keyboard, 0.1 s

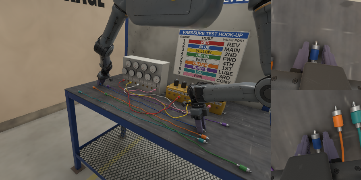R 376 476 682, 25 94 -24, -69 0 -72, 31. L -299 473 1323, -38 85 36, 69 0 73, 31. Base. Camera 492, 2 37 93, 100 -5 0

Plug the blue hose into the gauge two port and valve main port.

R> x31 L> x31
